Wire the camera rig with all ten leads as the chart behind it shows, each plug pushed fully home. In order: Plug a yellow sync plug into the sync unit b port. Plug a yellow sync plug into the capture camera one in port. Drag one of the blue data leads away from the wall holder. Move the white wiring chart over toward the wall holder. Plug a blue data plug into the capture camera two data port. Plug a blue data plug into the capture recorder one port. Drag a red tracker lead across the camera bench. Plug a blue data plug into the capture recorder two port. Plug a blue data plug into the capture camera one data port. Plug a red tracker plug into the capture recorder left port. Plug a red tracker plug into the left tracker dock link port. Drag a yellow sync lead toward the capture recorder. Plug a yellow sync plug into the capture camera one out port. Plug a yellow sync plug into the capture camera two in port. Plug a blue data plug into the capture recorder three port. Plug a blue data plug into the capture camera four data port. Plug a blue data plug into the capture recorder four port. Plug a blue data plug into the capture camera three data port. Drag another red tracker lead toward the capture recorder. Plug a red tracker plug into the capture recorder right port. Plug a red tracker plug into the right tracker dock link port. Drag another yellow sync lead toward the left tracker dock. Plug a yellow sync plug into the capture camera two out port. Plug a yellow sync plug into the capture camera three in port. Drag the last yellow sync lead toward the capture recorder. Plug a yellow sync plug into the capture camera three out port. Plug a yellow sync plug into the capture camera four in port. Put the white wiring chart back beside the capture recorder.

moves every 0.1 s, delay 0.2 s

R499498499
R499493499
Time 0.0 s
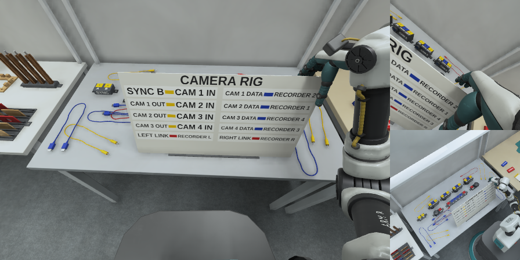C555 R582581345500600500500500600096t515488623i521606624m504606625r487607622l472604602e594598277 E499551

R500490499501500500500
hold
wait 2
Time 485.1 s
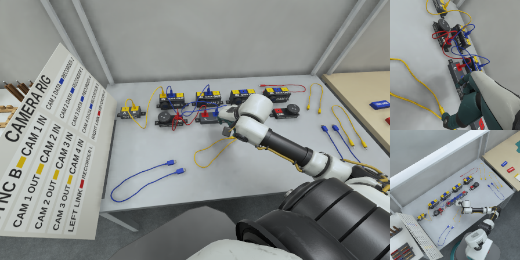C553 R538637358521598507439508579053t519502624i514596625m507543575r490540566l479539560e600597280 E471550

hold
R499499500t500504501i500496500
R504500500503500497500t500516501i500489500
R511500501506500494500t500516501
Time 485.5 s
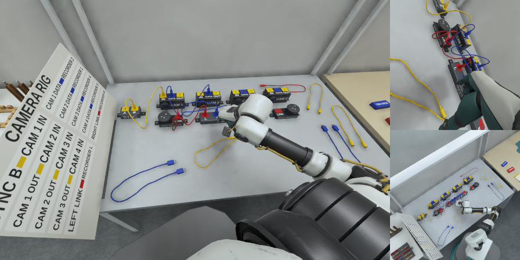C553 R538637358521598507439508579069t515488623i515601625m507543575r490540566l479539560e600597280 E471550

R519501501511501490500t500512500i500494499
R525502502514501487500t500512500i500491500
R528504502516501486500t500513500i500489500
R528503503515501486500t500512500i500490500
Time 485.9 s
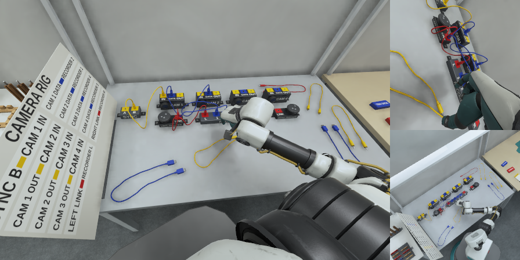C553 R542637359528595513440506580047t515505624i515590626m507543575r490540566l479539560e603594279 E471550

R523503502513501488500t500510500i500489500
R516502502509500491500t500508500i500488500
R508501500505500495500t500508500i500494500
Rt500503500i500494500
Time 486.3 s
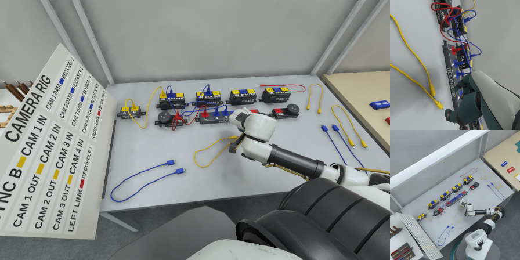C553 R554639360545583532442501581024t515520625i515574626m507543575r490540566l479539560e606592272 E471550

Rt500503500
R499499500t500506499i500490498m500500499r500500499
Rt500502500i500499500m499500500r499500500
Ri500502500r500500501
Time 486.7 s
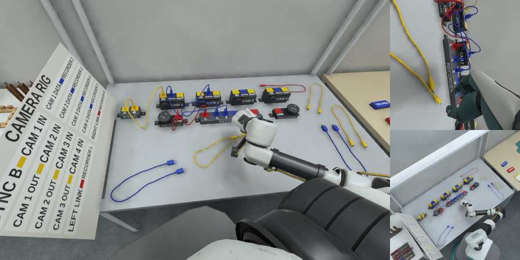C553 R556639360548581534442500581014t515526625i515566626m507543574r490540566l479539560e607592271 E471550

Rr500500501
R499501500502500498500
R499505501505500494500
R499510500507500491500
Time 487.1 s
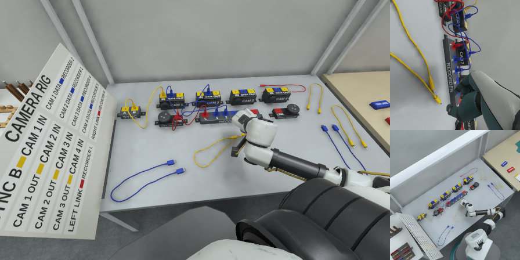C553 R556639360548581534442500581012t515528625i516566625m506543575r490540567l479539560e606593271 E471550

R499513500508500489500
R500514500509499487500
R500515501510499487500
R500515501509499488500
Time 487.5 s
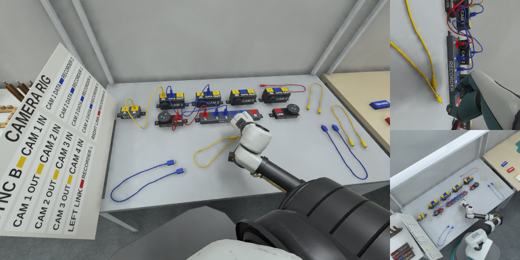C553 R557643361557572541442500581013t515527625i516566625m506543575r490540567l479539560e590614258 E471550

R499515500506500492500
R499515500
R499514500
R500511500
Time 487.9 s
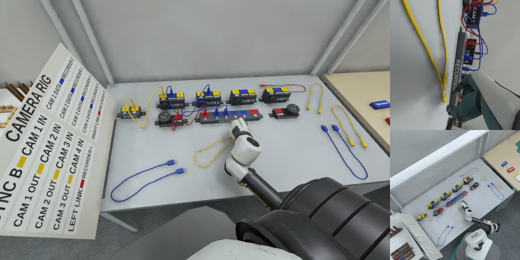C553 R558648362565559547441500581013t515527625i516566625m506543575r490540567l479539560e580621252 E471550

R499506499
hold
R499500499
hold
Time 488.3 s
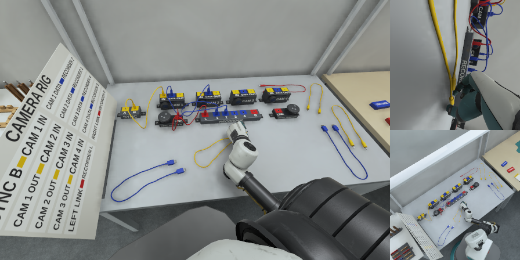C553 R558652362566559548441500581013t515527625i515566625m506543575r490540567l479539560e579622251 E471550

hold
Rt500506500i500495500
hold
Rt500506500i500494500
Rt501506500i501493500
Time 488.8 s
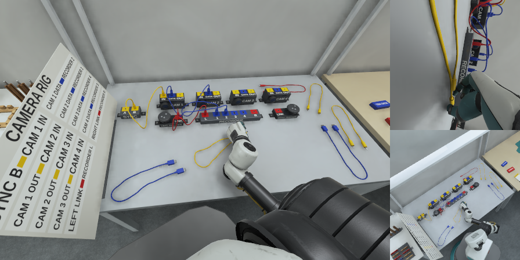C553 R558652362565559548441500581008t514531625i515564626m506543574r490540567l479539560e579622251 E471550

Rt501505500i501493500
Rt500505499i501492499
Rt500502500i501494499
R500500500t501508497i502489496m500500499r500500499l500500499
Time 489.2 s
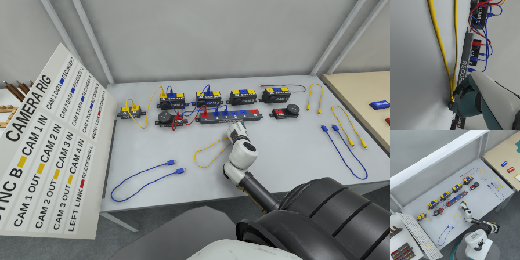C553 R557652362565559548441500581001t515536625i515560627m506543574r490540567l479539560e579622251 E471550

Rt502514495i503483494m501500497r500500497l501500497
Rt502518493i503480492
Rm500500497r500500497l501501497
Rm500500497r500500497
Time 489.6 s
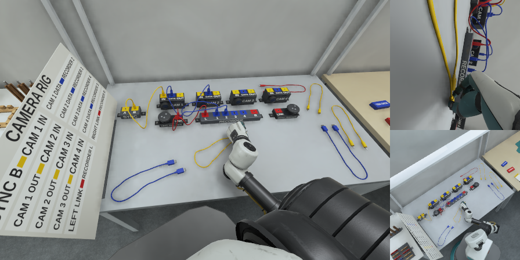C553 R558652362565559548441500581000t515537624i516558626m507543572r490540564l479539557e579622251 E471550

Rm500500497r500500497l500500498
Rm500500497r500500497l500500498
hold
Rm500500497r500501497l500501498
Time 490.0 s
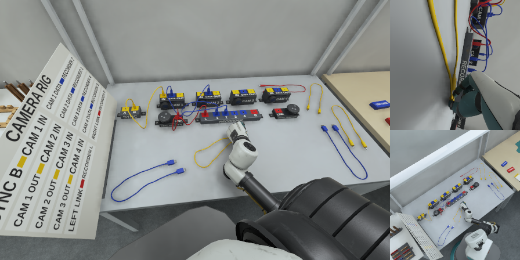C553 R558652362565559548441500581000t515538624i516558626m506544568r490540560l479540554e579622251 E471550

R500499499
R500496499m500500497r500501498l500501498
R500493500
R499489500t502515495i503483494m500501498r500501498l500501499
R499487500t501509497i502489496m500501498l500501499
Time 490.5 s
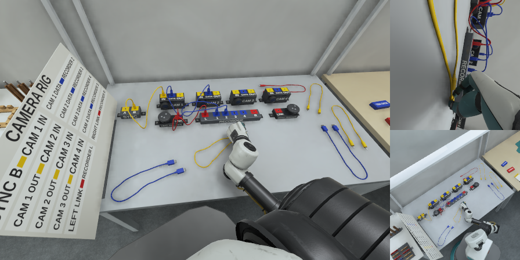C553 R558652361565559547441500581000t515538624i516558626m507544565r490541557l478541552e579621251 E471550

R499484500t501508498i501490497r499501499
R499486500r499501500
R498491500
Rl501500501
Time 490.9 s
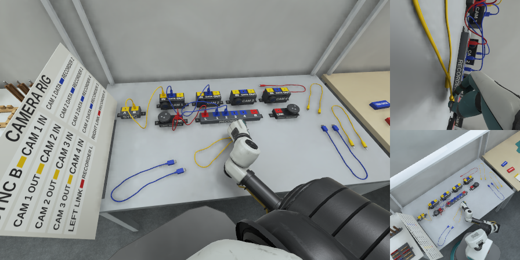C553 R558647362565559548441500581000t515536625i516558626m507545563r490542556l478542551e582620252 E471550

R499498500
hold
R499497501
R494490505499503505500
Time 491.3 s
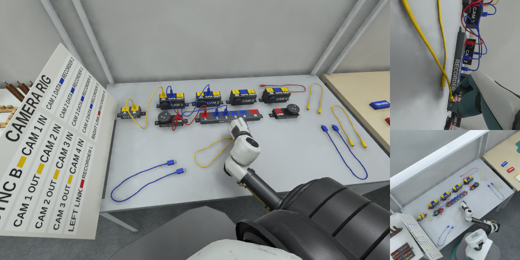C553 R558646362565559547441500581000t515536625i516558626m507545563r490543556l478542551e582620253 E471550

R487480510498506511500
R476472518496510519500
R467470525495512525500
R459467530493514529500t502510497i502490497m500500501
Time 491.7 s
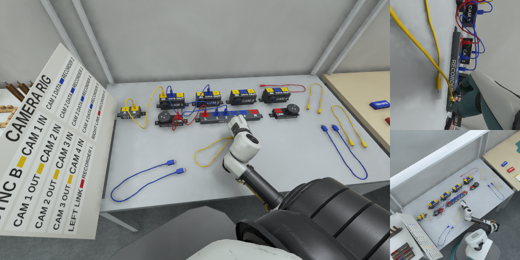C553 R555642364562565543446496584000t515536625i516558626m507545563r490543557l478542552e578622259 E471550

R455467531491513529500i502491497
R454467531490511528500i502490497
R454469530490509527500t501509497i501491497
R453473532491507527500
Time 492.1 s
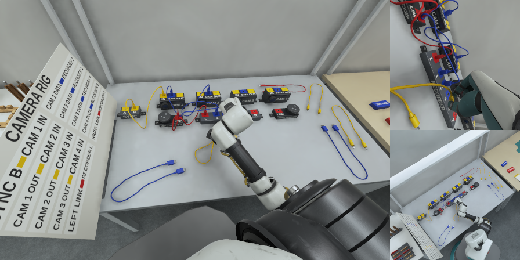C553 R539631375539588527464488593000t515536625i516558626m507545564r490543557l478542552e561626279 E471550

R453479533492505527500t501510497i501490497
R453487536491503529500t501512496i502488496m500500499
R453492538490503530500t501513495i502486495
R452495541489503531500t502515495i503485495l500500499
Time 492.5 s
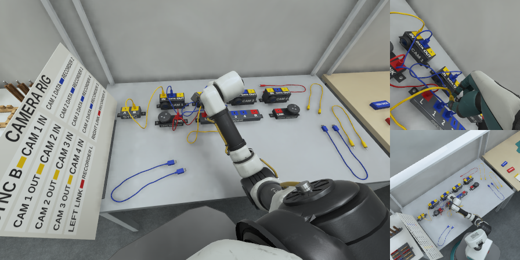C553 R520623387507599513477489597000t515537625i516558626m507545564r490543557l478542552e548620297 E471550

R452498541489504531500t502516494i503483494
R456500538489505529500t502518494i503481493
R461502532490505526500t502518493
R470506524493505521500i503482493
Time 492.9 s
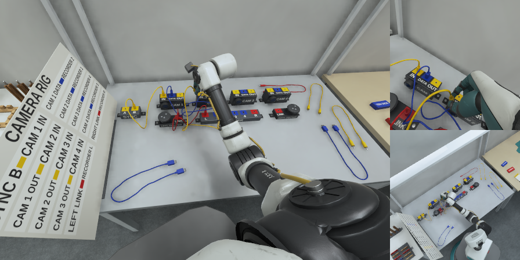C553 R501622402468595499484496599000t515537624i516558626m507545563r490543556l478542551e539611310 E471550

R479510516496504515500
R490509508498503508500
hold
Rt502512496i502487495r500501499
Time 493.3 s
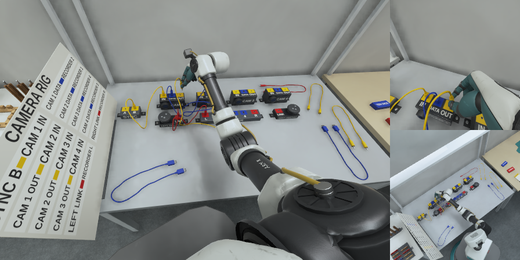C553 R489624411445583493490502599000t515537624i516558626m507545563r490543556l478542551e535607314 E471550

R500499498t501508498i501491497
hold
Rl500500501
Rr500500501
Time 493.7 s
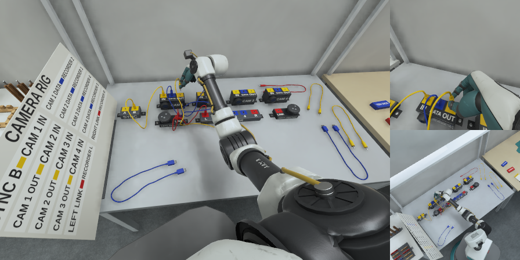C553 R489625411443582493491502600000t515537624i516558626m507545563r490543556l478542551e535607314 E471550

R500498498
hold
hold
hold
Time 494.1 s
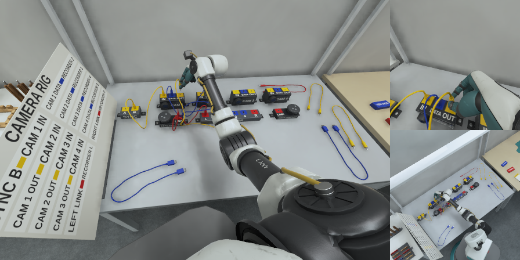C553 R489625411444582493491502600000t515536625i516558626m507545563r490543557l478542551e535607314 E471550

R501504498499500504500
R501510498499500508500
R501512498499500507500
R500508499
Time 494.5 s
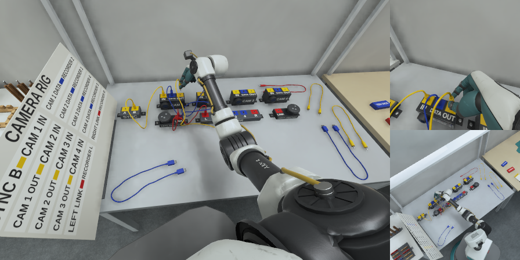C553 R489626411441581492491502600000t515536625i516558626m507545563r490543557l478542551e537608313 E471550

R499505499
R499505498
R499503498
R500502499
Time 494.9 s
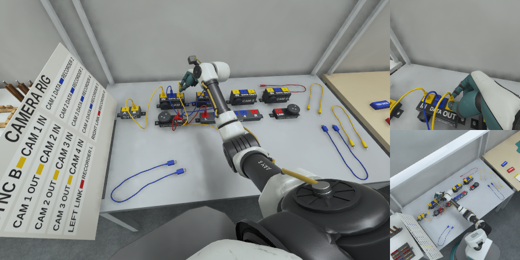C553 R489630411437578492490502600000t515536625i516558626m507545563r490543557l478542551e537609312 E471550

R500501499
R500501499
R500501498t502510497m500500501
R500501499
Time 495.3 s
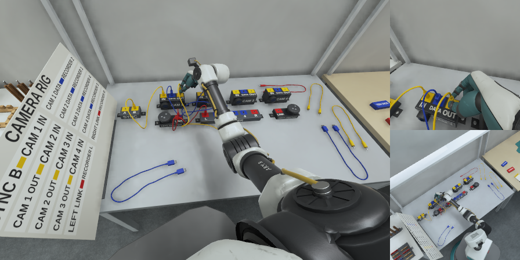C553 R489631411438578492490502600000t515536625i516558626m507545563r490543557l478542551e537609312 E471550

hold
Rt502511496i502490497
Rt501513496i502488496m500500499r500500499
Rt501514495i502486495
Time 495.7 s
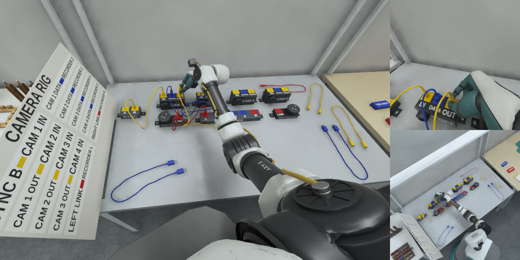C553 R489632411437578492490502600000t516537625i516558626m507545564r490543557l478542551e537609312 E471550

Rt501516494i502484494
R500501498t501518493i503482493
R500504498l501500499
R500506497500502500500
